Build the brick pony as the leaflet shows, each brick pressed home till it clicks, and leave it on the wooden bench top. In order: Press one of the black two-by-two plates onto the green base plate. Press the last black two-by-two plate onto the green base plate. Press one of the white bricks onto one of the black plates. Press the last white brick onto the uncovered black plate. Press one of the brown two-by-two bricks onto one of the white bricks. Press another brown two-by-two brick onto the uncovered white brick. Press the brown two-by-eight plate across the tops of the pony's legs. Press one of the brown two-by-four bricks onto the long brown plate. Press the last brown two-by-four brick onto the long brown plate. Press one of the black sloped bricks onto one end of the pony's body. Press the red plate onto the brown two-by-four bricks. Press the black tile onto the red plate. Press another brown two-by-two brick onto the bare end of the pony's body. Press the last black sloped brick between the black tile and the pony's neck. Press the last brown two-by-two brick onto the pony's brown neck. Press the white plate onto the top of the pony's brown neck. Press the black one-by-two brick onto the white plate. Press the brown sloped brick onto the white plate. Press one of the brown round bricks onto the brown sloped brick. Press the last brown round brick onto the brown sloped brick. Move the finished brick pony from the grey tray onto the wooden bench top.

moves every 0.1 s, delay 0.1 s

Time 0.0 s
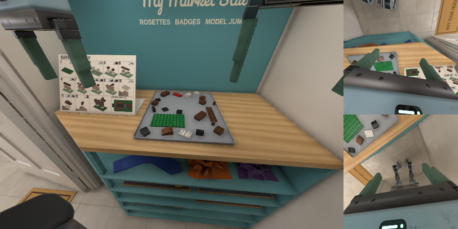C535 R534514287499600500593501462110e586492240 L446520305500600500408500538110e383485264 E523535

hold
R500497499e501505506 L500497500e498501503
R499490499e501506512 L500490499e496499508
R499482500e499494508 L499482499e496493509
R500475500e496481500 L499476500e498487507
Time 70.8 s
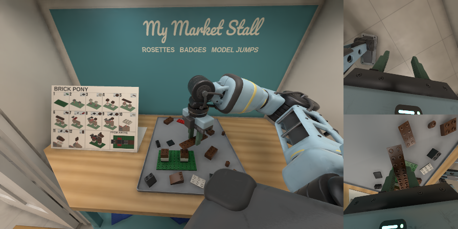C532 R516582334501600500548499412031e591544335 L475759145522595479430500428060e459630155 E455531

R458512489500533501500
R472517493500523501500
R486516496500512501500
R496510499
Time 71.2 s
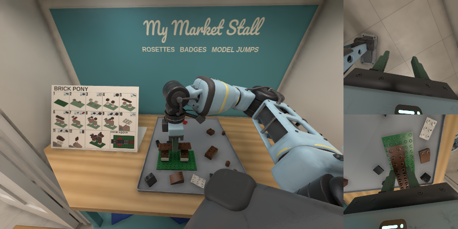C532 R499586329500600499502499400031e574543342 L475759145523595479430500428060e459630154 E455531

R500504500500501500500
hold
hold
hold
hold
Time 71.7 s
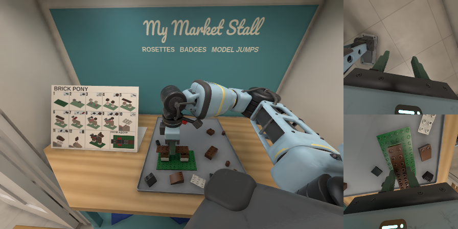C532 R497589329500600499498499400031e573544342 L475759145522595479430500428060e459630154 E455531

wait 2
R500501500500499500500
hold
R500502500
R500503500
R500504500
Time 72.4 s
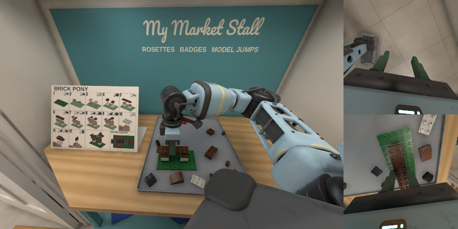C532 R497590329500600499499499400031e573544342 L475759145522595479430500428060e459630154 E455531

R500505500
R501508500
R501511500500499499500
R502517500499499499500
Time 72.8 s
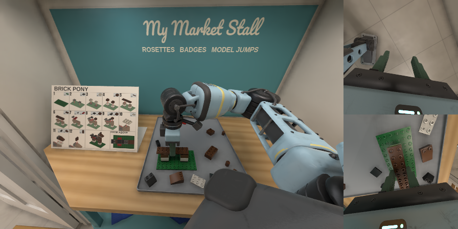C532 R497591329500600499499499400031e573545342 L475759145522595479430500429060e459630155 E455531

R503520500
R503519500
R503518500498500498500
hold
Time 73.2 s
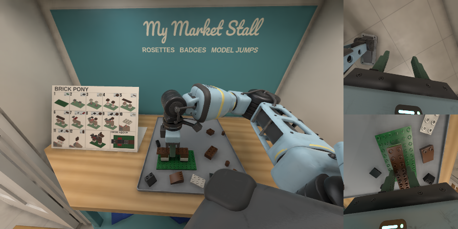C532 R497592329499600499499499400031e574546342 L475759145522595479430500428060e459630155 E455531

hold
hold
R501508500500500499500
R500501500500500499511
R500500500
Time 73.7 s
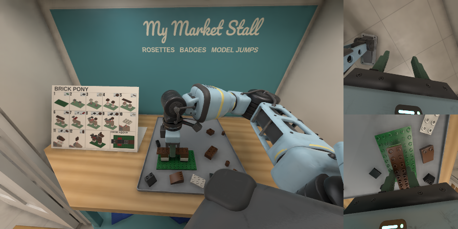C532 R497593329500600499499499400031e573546342 L475759145522595479430500428060e459630155 E455531

R500499500500500500500
hold
hold
hold
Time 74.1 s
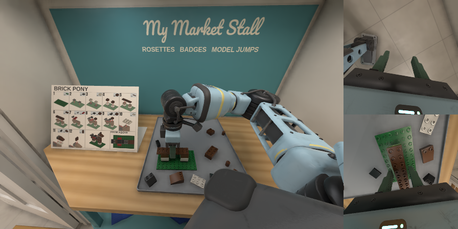C532 R497592329500600499499499400042e573546342 L475759145522595479430500429060e459630154 E455531

R500490501e499493500
R499480504500498500500
R497478521501492500500
R496483540500486500503
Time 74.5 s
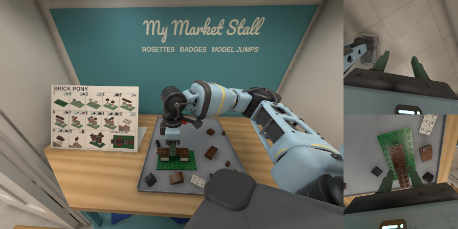C532 R497588330500600499500499400042e573544342 L475759145522595479430500428060e459630154 E455531

R495494554500481500500
R494505561500478499500
R494510564501477499500
R494510565501477500500e482500504
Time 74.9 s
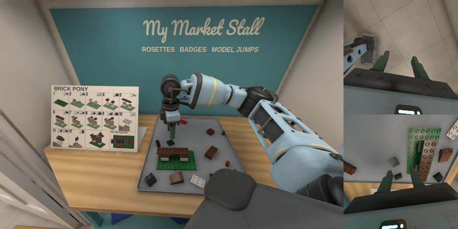C532 R495585351500600499526499404045e570544343 L475759145522595479430500428060e459630154 E455531

R494510566501477500500
R494510565501477500500
R495510558501479500500
R495508552501481500500
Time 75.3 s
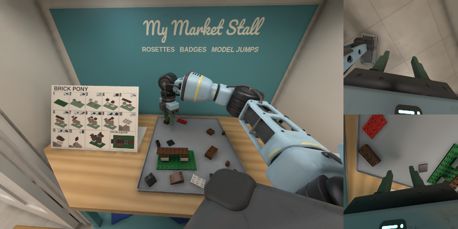C532 R492588378500600499557499418045e560544344 L475759145522595479430500429060e459630154 E455531

R495508544501484500500
R496508537501486500500
R498510525501491499500
R499511512501496499500
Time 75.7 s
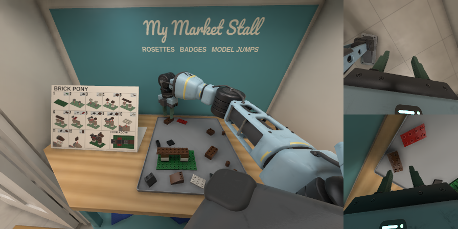C532 R490592398500600499575500434045e545545344 L475759145522595479430500429060e459630154 E455531

R499508504
hold
hold
hold
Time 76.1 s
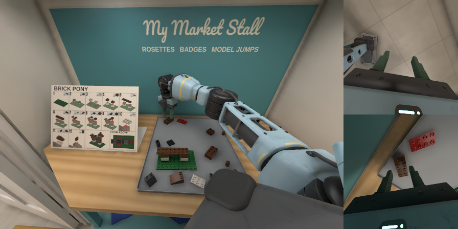C532 R489595401500600500578500437045e541546344 L475759145522595479430500428060e459630154 E455531

hold
R501510500
R502520500
R502520500500499500500
R501512500
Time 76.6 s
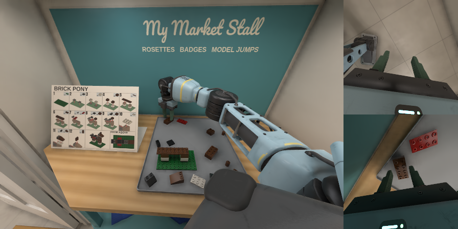C532 R490599401500600500578500437045e542548344 L475759145522595479430500428060e459630154 E455531

R500505500
hold
hold
R500500500500500500460
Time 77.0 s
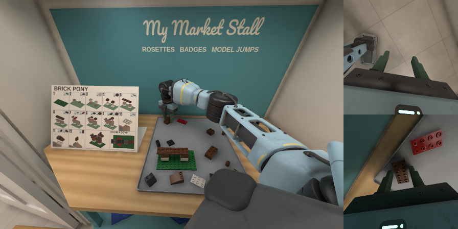C532 R490602401500600500578500438045e542549344 L475759145522595479430500428060e459630154 E455531

R500500499500500500460
R501500499500500500460
R501500500500500500469
hold
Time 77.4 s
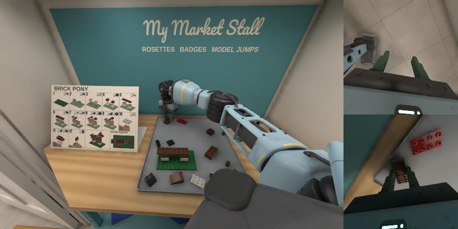C532 R490602401500600500578500438030e542549344 L475759145522595479430500428060e459630154 E455531

hold
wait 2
R500489500
R499476500
R499461499500501500500
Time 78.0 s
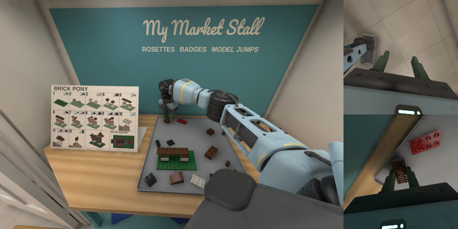C532 R490599401500600500578500438030e542548344 L475759145522595479430500428060e459630154 E455531

R500451497
R500445493500503500500
R499445487500505500500
R499449476500509500500
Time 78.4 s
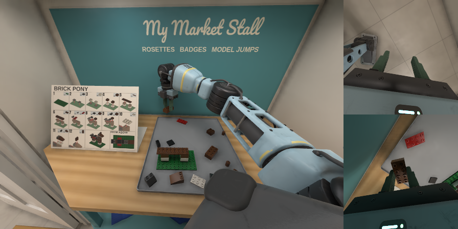C532 R490578399500600500576500435030e542540344 L475759145522595479430500428060e459630154 E455531

R499457464500513500500
R499474455500516500500e529490499
R499490449499518501500e531491499
R499505444499521500500e532498498
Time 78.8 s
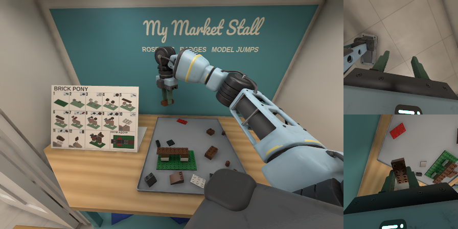C532 R490563382500600501562501421030e550533343 L475759145522595479430500428060e459630154 E455531

R498516439499523500500e527506499
R498524436499523500500e524509499
R498526435499523501500
R498526436499522501500
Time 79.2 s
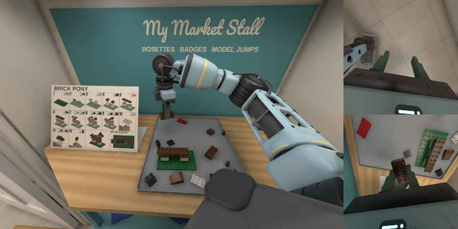C532 R490569356501600501533501406030e562533343 L475759145522595479430500429060e459630154 E455531

R498524439499521500500
R499524449499518500500
R499525462499514500500
R499522477498509500500
